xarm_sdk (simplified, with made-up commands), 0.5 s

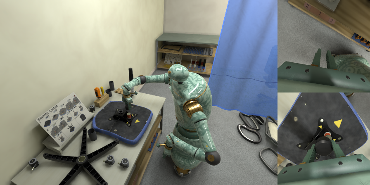R 614 -82 844, 1 0 -100, -43 90 0, 49. L 364 301 600, 22 -2 -98, -25 -97 -4, 18. Base. Camera 605 1009 1745, -7 -82 -57, -99 12 -5
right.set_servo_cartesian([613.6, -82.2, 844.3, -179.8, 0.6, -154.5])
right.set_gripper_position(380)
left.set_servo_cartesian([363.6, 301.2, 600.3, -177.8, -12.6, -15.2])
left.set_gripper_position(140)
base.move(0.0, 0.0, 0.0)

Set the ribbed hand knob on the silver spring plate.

right.set_servo_cartesian([613.3, -62.2, 853.6, -179.9, 0.4, -141.7])
right.set_gripper_position(304)
left.set_servo_cartesian([363.5, 301.2, 600.4, -177.8, -12.6, -15.2])
